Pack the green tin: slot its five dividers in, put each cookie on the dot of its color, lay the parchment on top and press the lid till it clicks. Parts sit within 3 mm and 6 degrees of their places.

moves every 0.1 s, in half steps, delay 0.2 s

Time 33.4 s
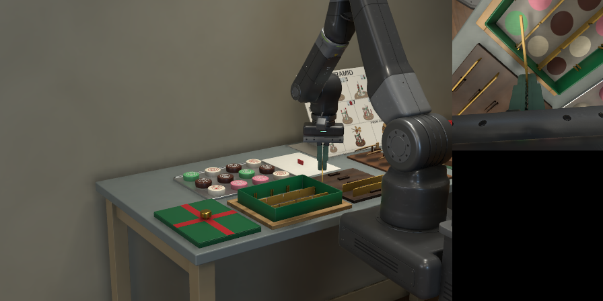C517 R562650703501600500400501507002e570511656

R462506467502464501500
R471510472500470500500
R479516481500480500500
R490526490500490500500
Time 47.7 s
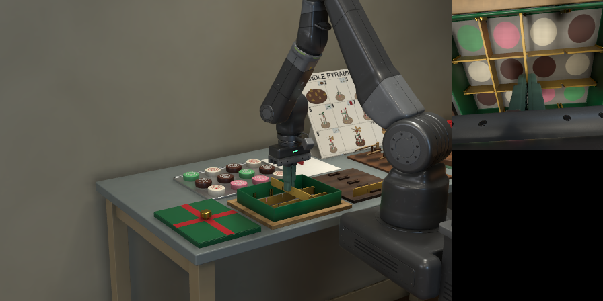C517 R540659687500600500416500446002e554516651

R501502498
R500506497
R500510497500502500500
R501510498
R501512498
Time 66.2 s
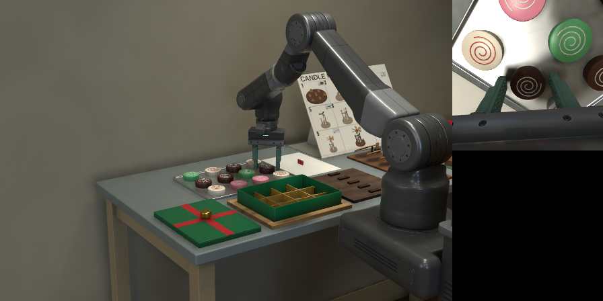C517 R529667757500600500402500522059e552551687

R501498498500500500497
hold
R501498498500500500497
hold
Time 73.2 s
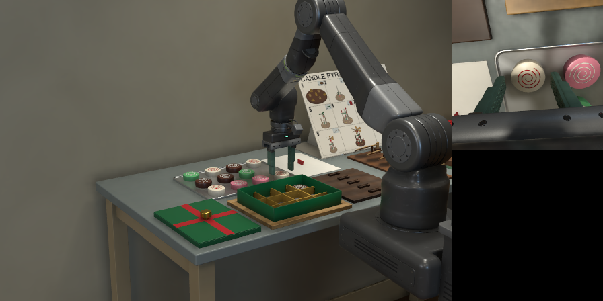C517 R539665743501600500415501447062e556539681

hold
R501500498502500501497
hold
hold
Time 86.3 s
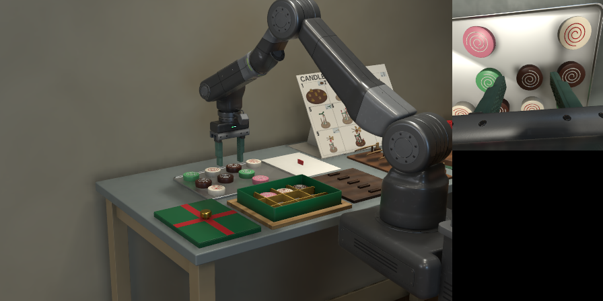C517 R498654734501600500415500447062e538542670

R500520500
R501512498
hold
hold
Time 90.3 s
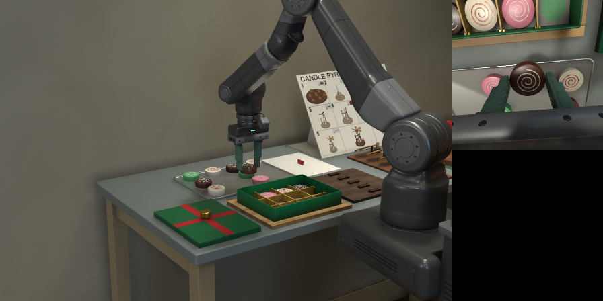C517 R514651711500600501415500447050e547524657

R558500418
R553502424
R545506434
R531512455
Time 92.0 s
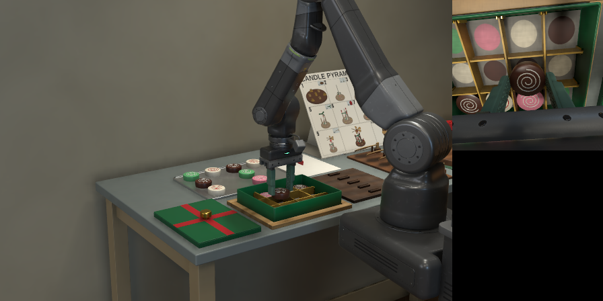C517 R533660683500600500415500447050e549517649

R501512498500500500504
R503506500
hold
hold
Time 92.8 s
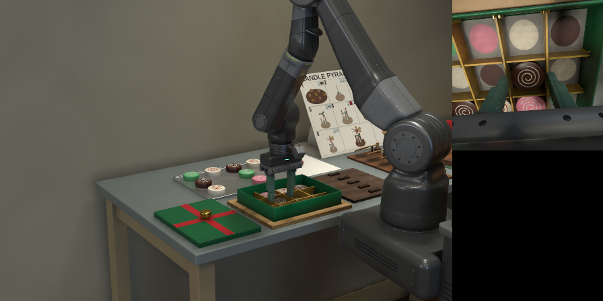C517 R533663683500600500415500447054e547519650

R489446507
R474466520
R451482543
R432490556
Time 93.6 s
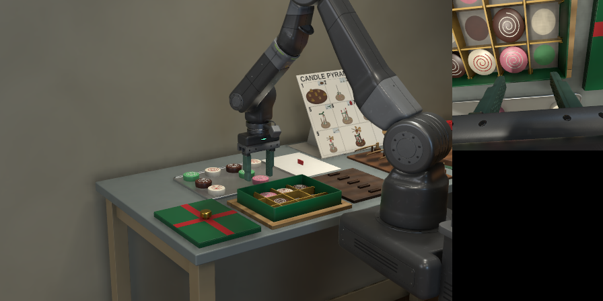C517 R515653699501600500415501447062e546521651

R424498563
R424498563
R423498564
R424500563
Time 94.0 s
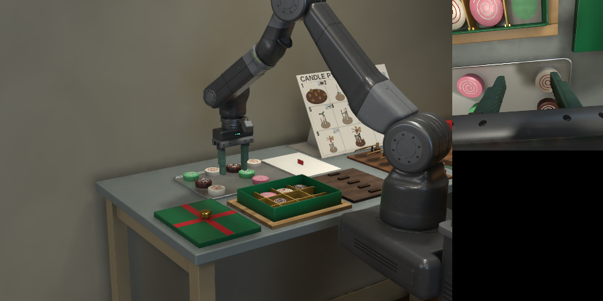C517 R498653712501600500415501447062e538531658

R429508556
R440514549
R461520533
R483524515
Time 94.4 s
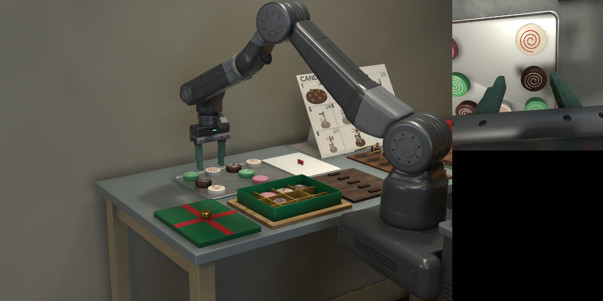C517 R482654725501600500415501447062e530545664

R496524505
R500520500
R503512500
hold
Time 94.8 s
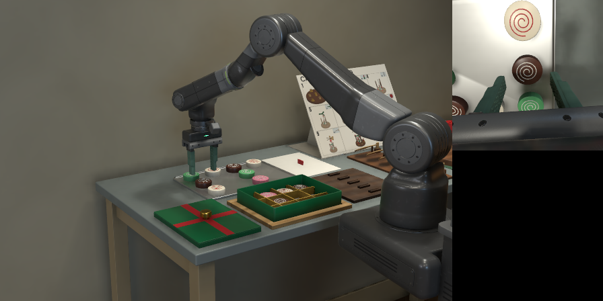C517 R479660727500600500415501447062e528550666

hold
hold
R504506498
R504514498
R501522498
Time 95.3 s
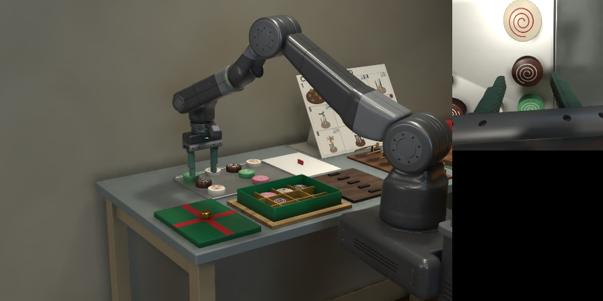C517 R479660727500600500415500447062e528551666

R501526498
R503520500
R503510500
hold
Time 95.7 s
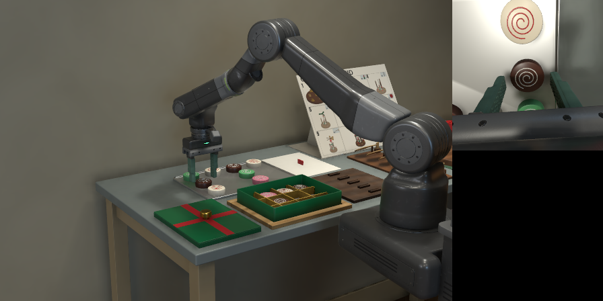C517 R479666727500600500415501447062e526554667

hold
R501498498499500502497
hold
R503498500500500500500
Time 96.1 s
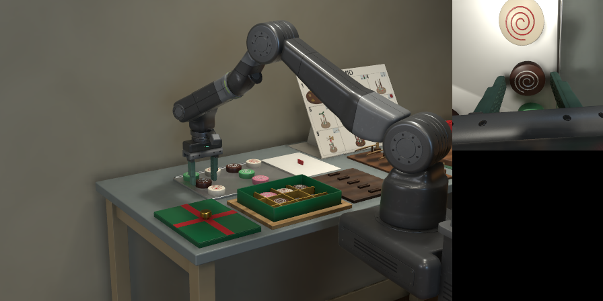C517 R479667727500600500415500447062e526554667

hold
hold
R504498498500500500497
hold
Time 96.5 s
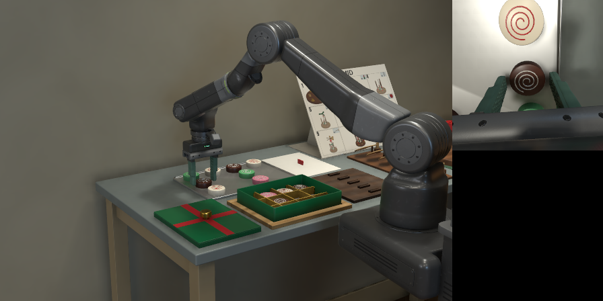C517 R479667727500600500415500447059e526554667

R503498500500500500497
hold
R501498498500500500497
hold
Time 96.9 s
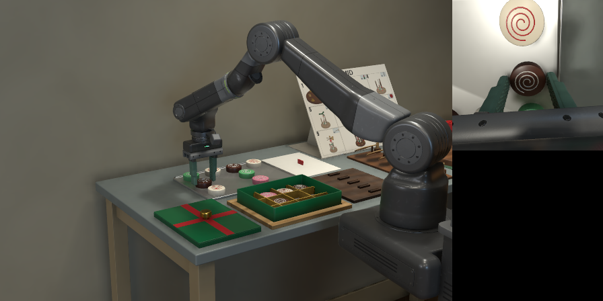C517 R479667727500600500415500447053e526554667

R503498500500500500497
R503498500
hold
hold
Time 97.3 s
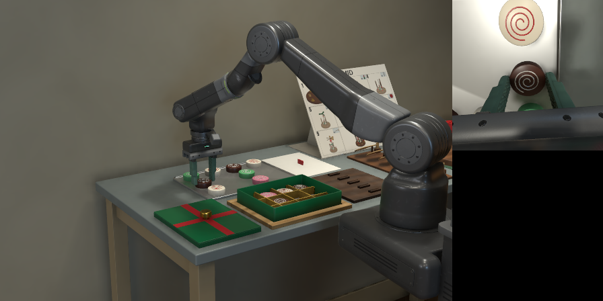C517 R479667727501600500415500447050e526554667

hold
R503468500
R504438498
R512430494
R525444484
R554460471
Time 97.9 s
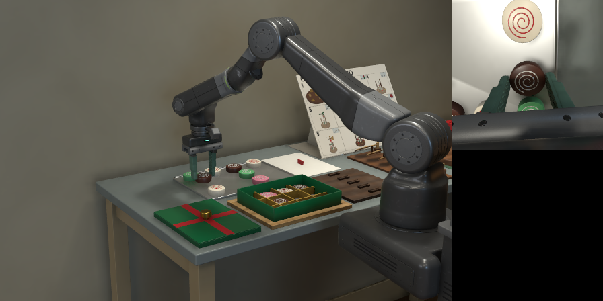C517 R480660727500600500415500447050e528551666

R582474455
R598486448
R599494446
R599498446500500500500
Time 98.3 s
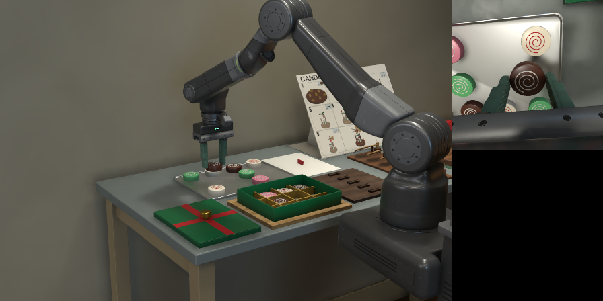C517 R493651720500600500415500447050e538533660

R599498446
R599498446
R599498446
R598498448
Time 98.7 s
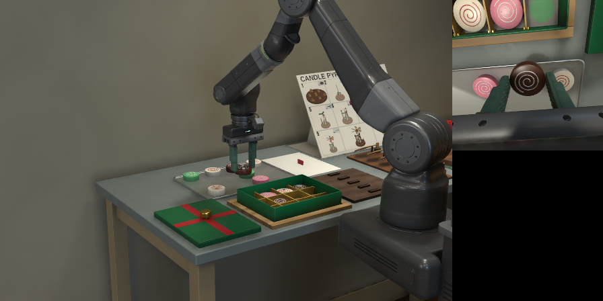C517 R514651708500600500415500447050e548522655

R596498447
R592502448
R583506454
R558512469
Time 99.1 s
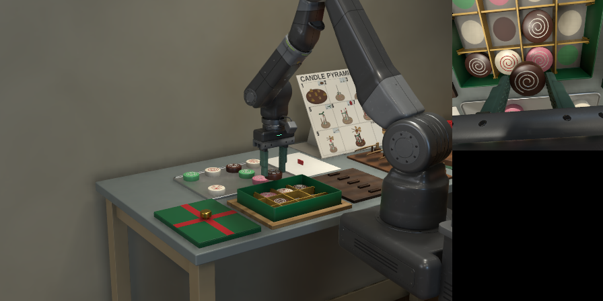C517 R532651698500600500415500447050e555515652

R532518482
R512526492
R505528497
R501518498
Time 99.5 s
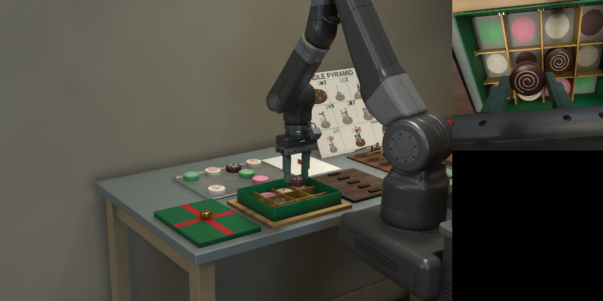C517 R545654691500600500415500447050e559514652

R501504498
hold
hold
R501506498
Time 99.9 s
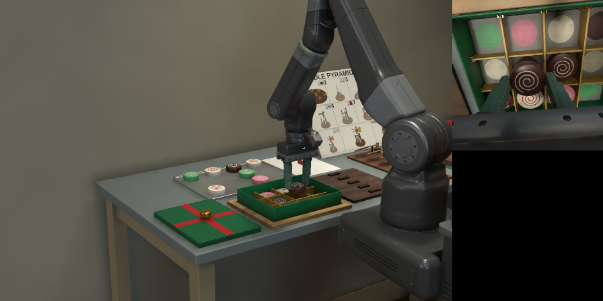C517 R545658691500600500415500447050e557515654

R501512498
R501518498
R501520498
R501518498
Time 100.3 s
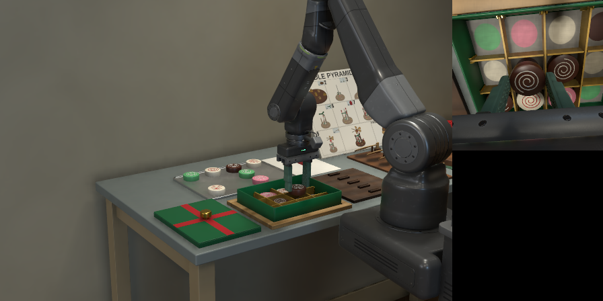C517 R545660691500600500415500447050e556517655

R501512498500500500504
hold
R501500498
hold
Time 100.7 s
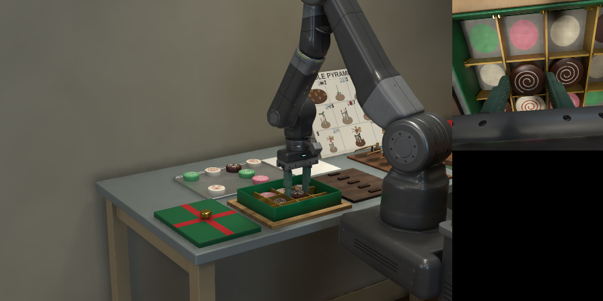C517 R545663691500600500415500447050e554519657

hold
hold
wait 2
R503470500
R500444503500498500508
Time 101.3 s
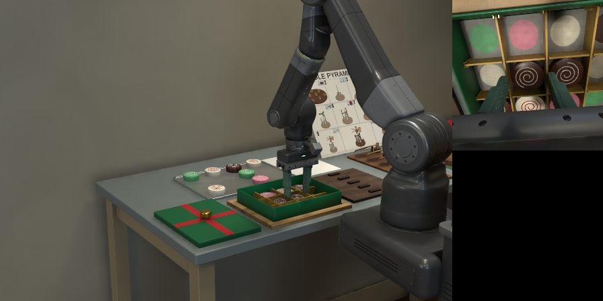C517 R545663691500600500415500447054e554519657

R493446515500494500500
R481464533500486500500
R466482562500474500500
R455492585500466500500
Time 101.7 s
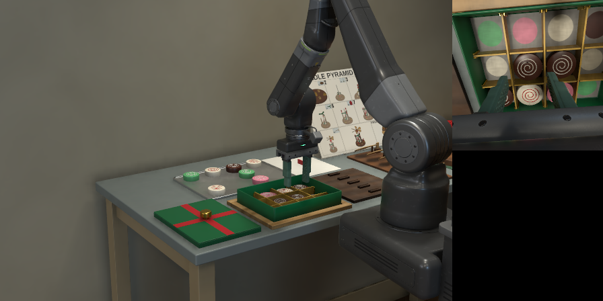C517 R544654693500600500417500444054e559514653

R449498595500462500500
R447498596500462500500
R447498596502462501500
R449498595502462501500
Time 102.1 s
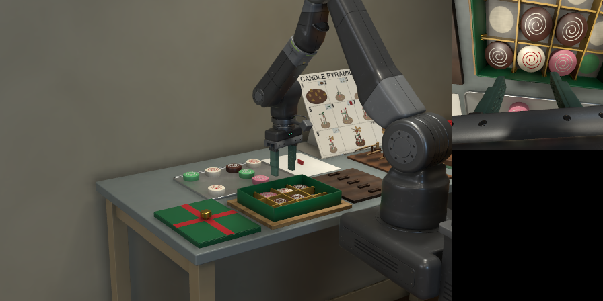C517 R534653712501600500434500425062e555521661

R449498595502462501500
R448500594500462500500
R450506588500464500500
R459514577502468501500
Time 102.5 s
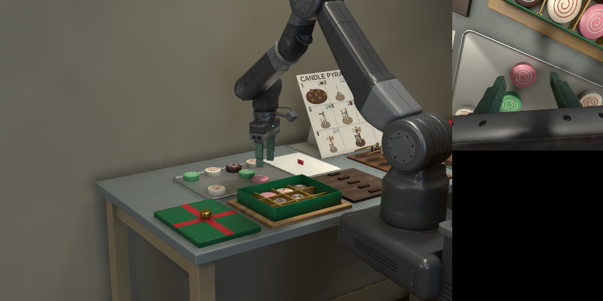C517 R522652733500600500458500409062e550533671

R473520553502478501500
R487524526502490501500
R494524508502496501500
R500522500
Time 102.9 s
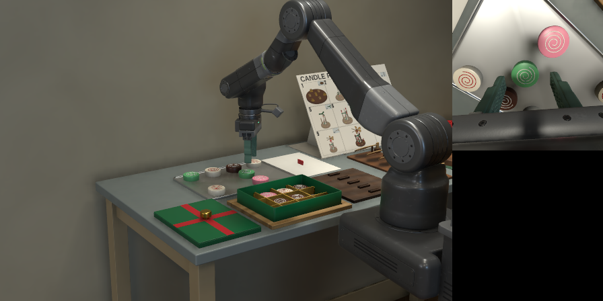C517 R515656747501600499477500403062e546544679

R501512498
hold
R501498498
hold
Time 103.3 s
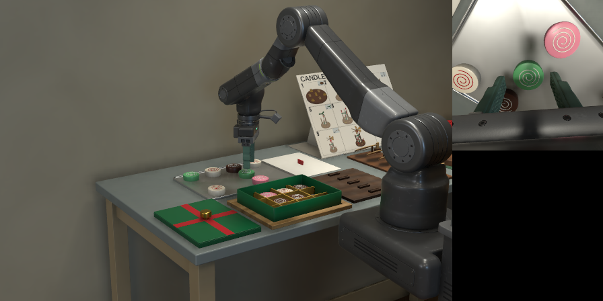C517 R514660748500600500478500402062e545546679

R501500498
R501508498
R501516498
R501522498
R501524498
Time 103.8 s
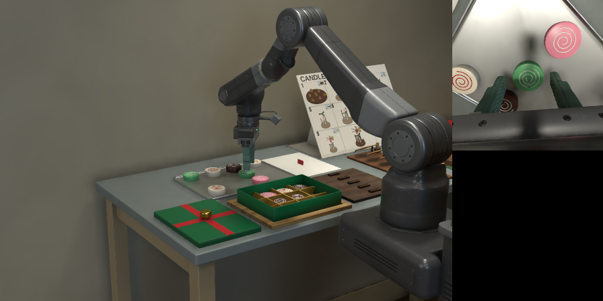C517 R514661748500600500478500402062e545547680

R501520498
R502512497
hold
hold
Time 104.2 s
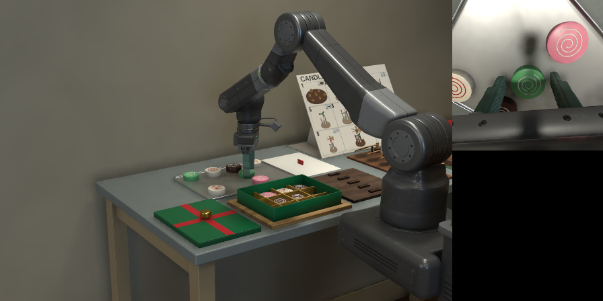C517 R514667747500600500478500402062e544550681

R500498500500500500497
hold
hold
hold
R501498498500500500497
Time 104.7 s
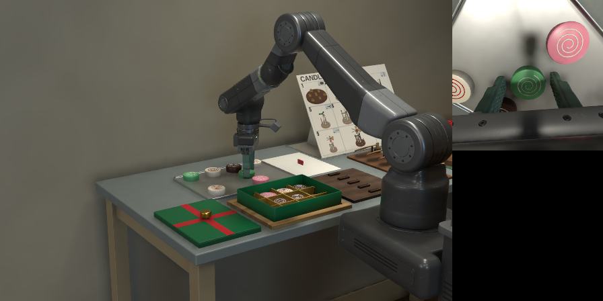C517 R514667747500600500478500402062e544550681

hold
R501498498500500500497
hold
R503498500502500501497
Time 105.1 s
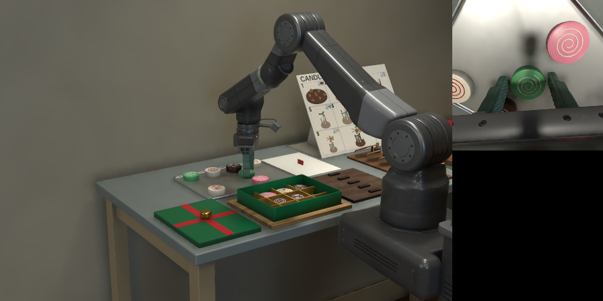C517 R514667747500600500478500402053e544550681

hold
R501498498500500500497
hold
R501498498
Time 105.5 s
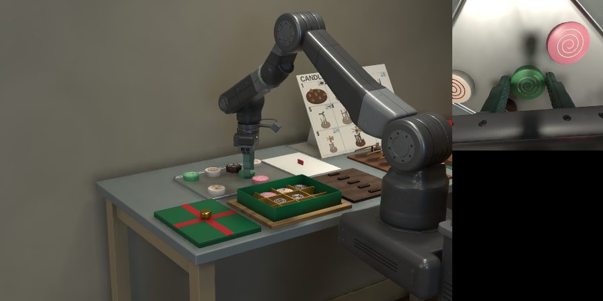C517 R514667748500600500478500402050e544550681

hold
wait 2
R501468498
R502438497
R502432488
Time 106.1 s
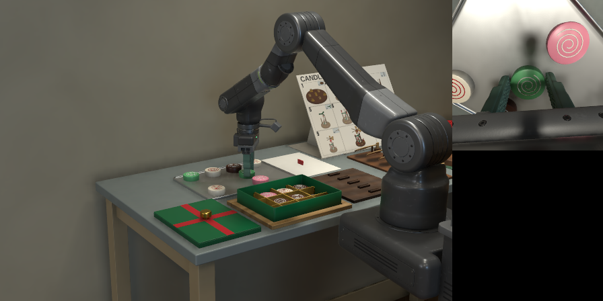C517 R514666747500600500478500402050e544549681

R503446474
R502460443
R504474411
R507486395
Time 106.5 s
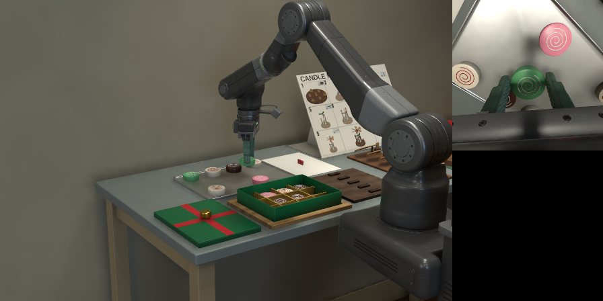C517 R514653744500600500478500402050e547538674

R506494393
R504498393
R504500393
R506498393
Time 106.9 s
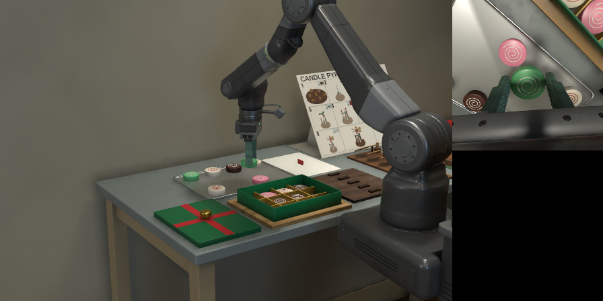C517 R515651722500600500478500402050e547526661

R505498394
R506502400
R506506413
R505512440
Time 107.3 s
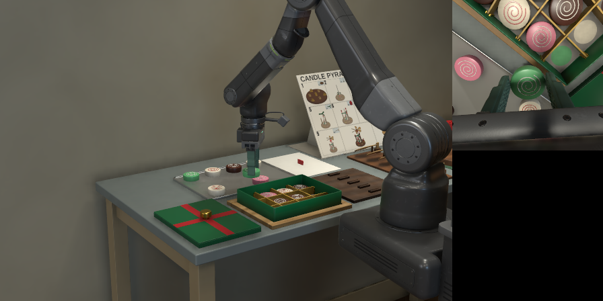C517 R516651701500600500478501402050e547520652

R502518466
R502526484
R502528494
R503518500
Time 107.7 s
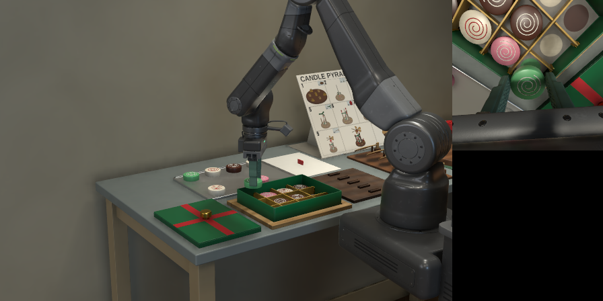C517 R516655687500600500478500402050e545519646

hold
hold
hold
R498504499
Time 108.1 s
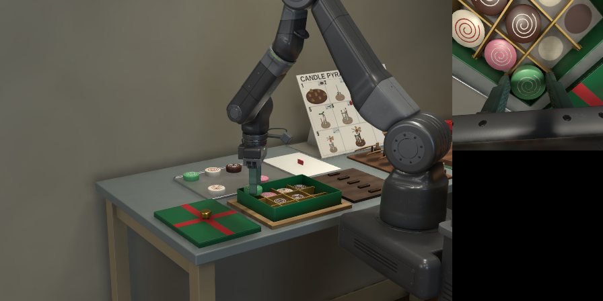C517 R516658687500600500478500402050e544520647

R497510500
R498516499
R501520498
R503518500
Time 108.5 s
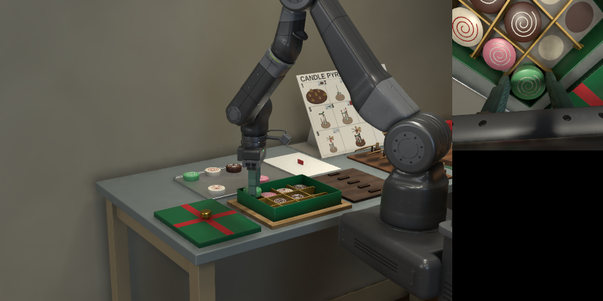C517 R516660687500600500478500402050e542522648

R503512500500500500503
hold
hold
hold
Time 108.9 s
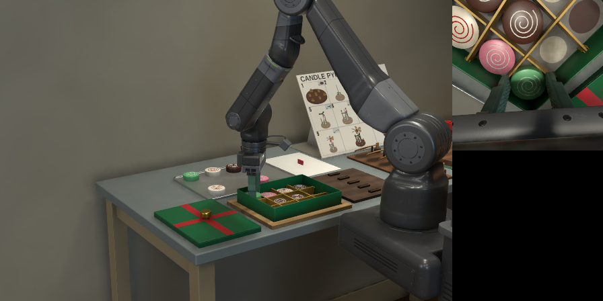C517 R516663687500600500478500402050e540524649

hold
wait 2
R510472497
R515446497502500501510
R502446507502494501500
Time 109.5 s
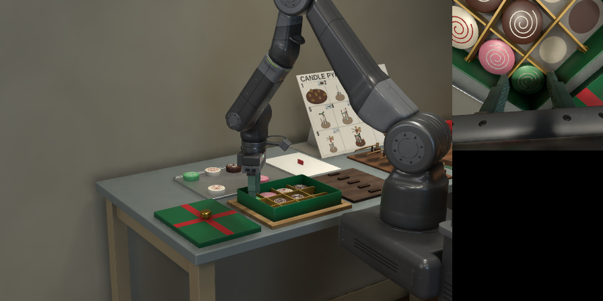C517 R516663687501600500478500402053e542522649

R478464521500486500500
R449480544500476500500
R431490560500468500500
R425496565500464500500
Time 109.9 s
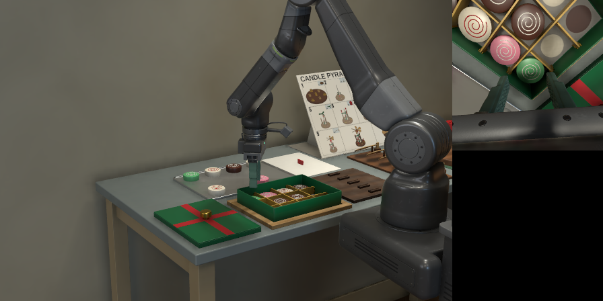C517 R514653690500600500485500401058e544520647

R425500565500464500500
R430506562500466500500
R439514554500470500500
R461520536502480501500
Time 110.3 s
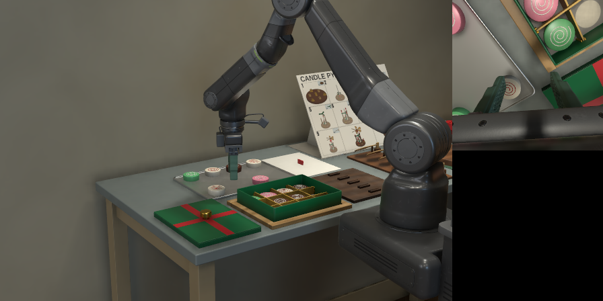C517 R499653703500600500508500400063e539527652

R482524516500490503500
R496524505
R500520503
R503512500
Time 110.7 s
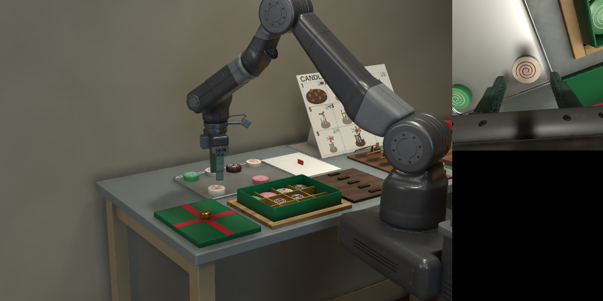C517 R489658711500600500524500403063e532537658

hold
hold
hold
R501506498
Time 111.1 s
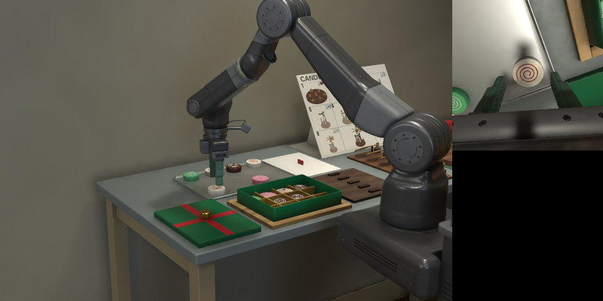C517 R489660711500600500524500403063e532538659

R501516498
R501524498
R503524500
R503520500
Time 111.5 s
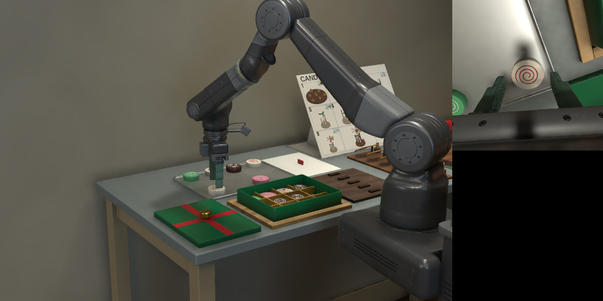C517 R489663711500600500524500403063e531540659

R503512500
hold
hold
R503498500500500500497
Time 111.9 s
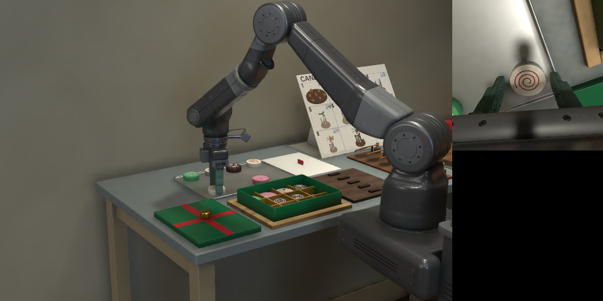C517 R489667711500600500524500403063e530542660

hold
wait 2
R502498497500500500497
hold
R501498498502500501497
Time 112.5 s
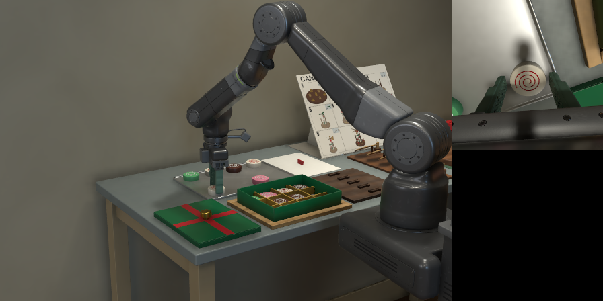C517 R489667711500600500524500403057e530542660

hold
R503498500500500500497
hold
R503498500500500500497
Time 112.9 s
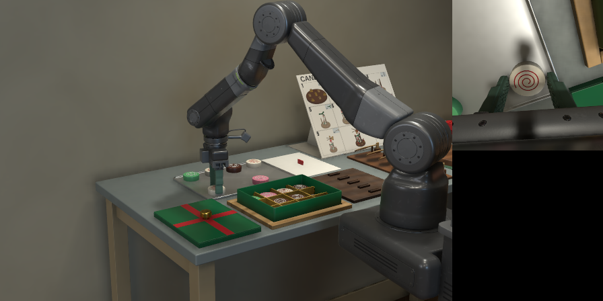C517 R489667711500600500524500403051e530542660

hold
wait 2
R501466498
R504436498
R509432492
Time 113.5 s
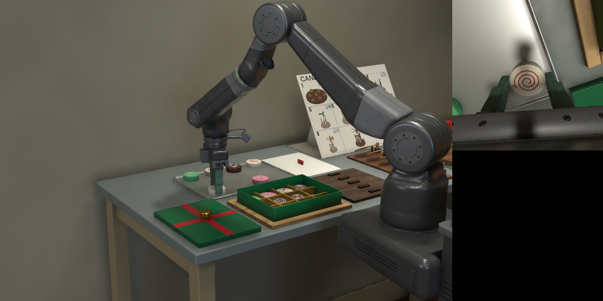C517 R489665711500600500524500403050e530540659

R518446484
R537462460
R560474435
R572484422
